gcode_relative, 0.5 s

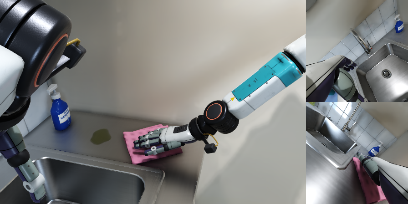R 435 -467 902, 26 4 -97, 97 5 26, 26, tips 56 104 74, 27 141 91, 5 149 97, -18 142 93, -40 120 81. L 530 -54 1203, 0 0 -100, -100 0 0, 93, tips 15 10 122, 21 -103 119, 4 -105 123, -13 -106 119, -28 -102 98. Camera 263 108 1438, 29 -83 -49, -95 -30 -5

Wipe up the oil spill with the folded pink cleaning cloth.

T1 G91 G1 X2.8 Y0.9 Z-28.6 A-1.6 B-0.9 C-0.4 S25.8
T1 M100 (middle) 0.2 0.8 -1.0
